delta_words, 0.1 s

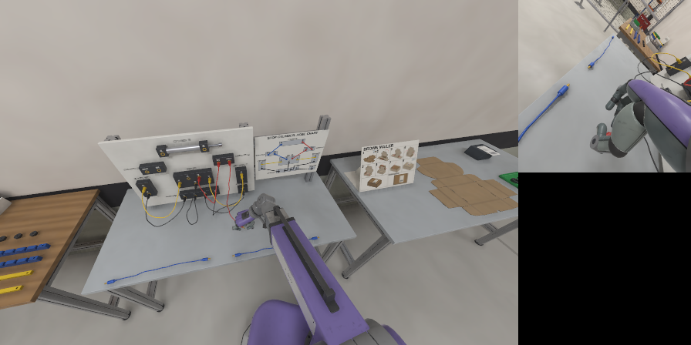R -77 832 433, -1 100 4, -99 0 -17, 12, tips 17 26 104, 17 69 105, 6 36 87, -8 32 78, -19 32 71. Base. Camera 920, 0 70 72, 100 0 0

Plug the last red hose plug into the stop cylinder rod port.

R left 7 down 11 away 26 tipaway 2 ccw 10 open 1t500499500i500501500m500500499r500500499l500500500 B500500500
